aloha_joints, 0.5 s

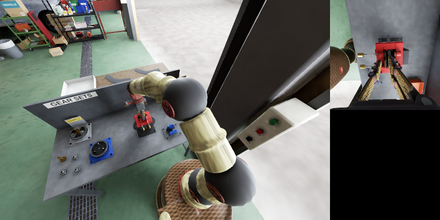R joints -18 0 46 80 0 55 104, 555 172 239, -1 0 -100, 100 6 -1, 22. Torso joints 244. Camera 49 170 928, 58 -20 -79, -32 -95 0
[-0.314, 0.000, 0.796, 1.394, 0.004, 0.958, 1.819, 0.17, 0.244]

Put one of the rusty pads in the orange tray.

[-0.314, -0.018, 0.831, 1.366, 0.003, 0.970, 1.811, 0.00, 0.244]
